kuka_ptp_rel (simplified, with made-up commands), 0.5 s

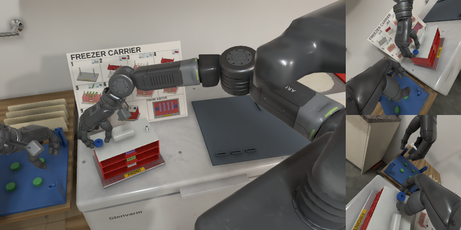R joints 92 0 -104 56 114 -45 -26, 542 138 143, 0 0 -100, 28 96 0, 30, tips 14 24 124, 24 70 126, 6 69 125, -10 41 64, -21 39 58. L joints 99 62 -102 93 107 -50 -22, 514 283 193, 0 0 -100, -68 73 0, 31, tips 15 -24 124, 23 -70 125, 6 -70 125, -10 -40 66, -21 -39 60. Torso joints 357. Base. Camera -43 246 782, 61 -39 -69, -54 -84 0

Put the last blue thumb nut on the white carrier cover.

R: PTP_REL {A1 3.89, A2 9.47, A3 1.64, A4 12.47, A5 -0.99, A6 -1.85, A7 1.93}
R: GRIP(31.1)
R: SET_ring({ring_x 0.1, ring_y 0.0, ring_z 0.9})
R: SET_little({little_x 0.1, little_y -0.1, little_z 1.2})
L: PTP_REL {A1 -0.09, A2 -0.09, A3 0.10, A4 0.07, A5 -0.20, A6 -0.01, A7 0.22}
L: GRIP(31.5)
